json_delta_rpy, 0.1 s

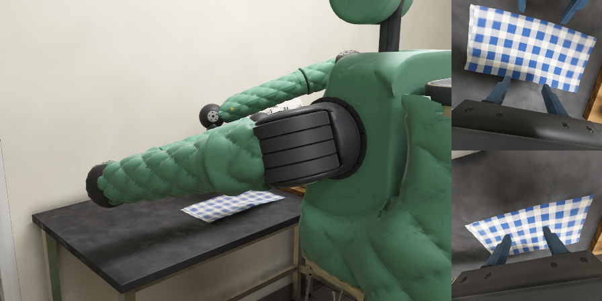R 747 -139 82, -24 0 -97, 2 -100 0, 65. L 609 -141 83, 23 0 -97, 2 -100 0, 65. Base. Camera -460 851 583, 74 -62 -25, -64 -77 -1

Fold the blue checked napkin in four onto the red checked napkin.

{"right": {"position": {"x": -0.1, "y": -0.2, "z": -4.3}}, "left": {"position": {"x": 0.9, "y": -0.3, "z": -4.2}}}
